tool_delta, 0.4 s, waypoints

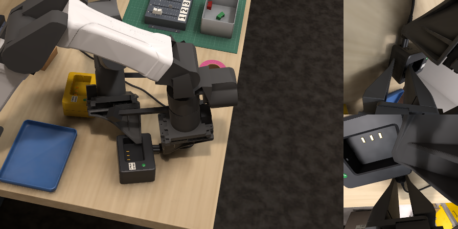R 44 903 655, 12 99 11, -13 -9 99, 19. L -14 889 666, 12 73 -67, 14 -68 -72, 25. Camera 923, 5 77 63, 100 -6 0

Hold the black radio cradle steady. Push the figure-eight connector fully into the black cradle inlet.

R501499503500500500490 L500500500500500500499
